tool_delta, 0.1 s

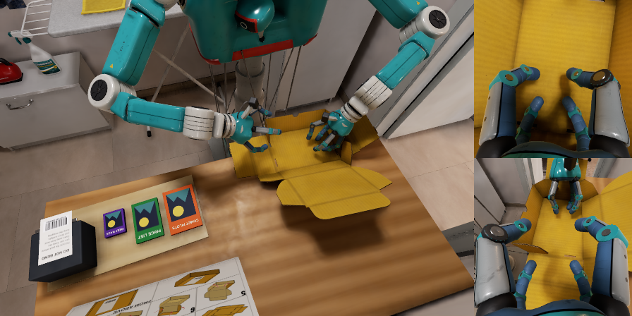R 78 575 411, 80 53 28, -12 59 -80, 76, tips 0 -45 123, 45 0 123, 0 45 123, -45 0 123. L 258 683 439, -49 85 -20, -81 -36 47, 47, tips 0 32 123, 32 0 123, 0 -29 123, -28 0 122. Base. Camera 708, -1 87 49, 100 1 0

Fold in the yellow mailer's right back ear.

R492560480495508506499t500500500i500500500m500500500r500500500 L493496511499499499526t500500501i500500500m500475503r469500503 B500500500
